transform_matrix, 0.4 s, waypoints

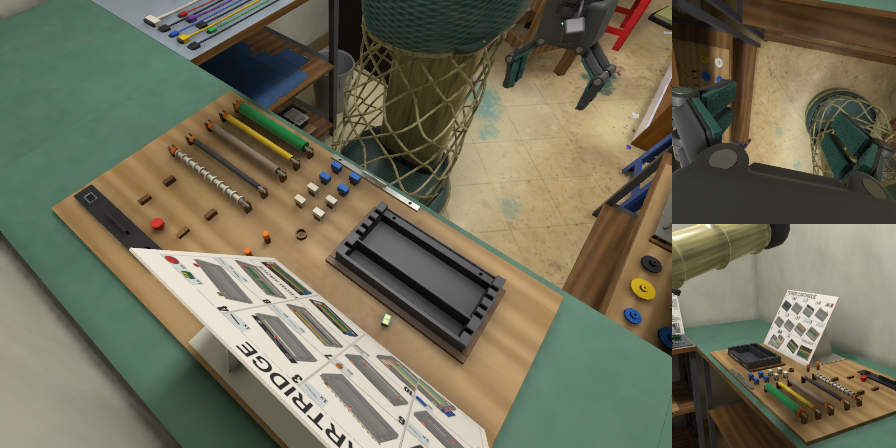R 291 406 197, 6 19 -98, -7 -98 -19, 112. Camera 920 459 585, -40 -33 -85, -65 76 1
matrix: 0.996 -0.068 0.059 0.291 -0.078 -0.979 0.190 0.406 0.045 -0.194 -0.980 0.197; gripper: 0.112

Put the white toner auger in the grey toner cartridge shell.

matrix: 0.989 0.007 0.147 0.428 -0.084 -0.793 0.604 0.445 0.121 -0.610 -0.783 0.165
